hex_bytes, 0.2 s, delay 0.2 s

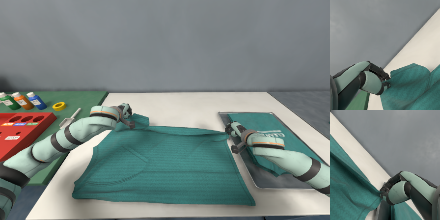R 312 449 346, 0 92 38, 0 -38 92, 0, tips 11 38 102, 16 47 104, 4 46 104. L -177 383 392, 0 95 32, 0 32 -95, 0, tips 12 -38 102, 20 -46 105, 5 -49 105. Base. Head 0 30. Camera 520, 0 66 75, 100 0 0

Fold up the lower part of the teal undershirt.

7FB7917D47648027FFFFF8008008008008008008008008007F79157B98708017FEFFF800800800800800800800800800800800800800800
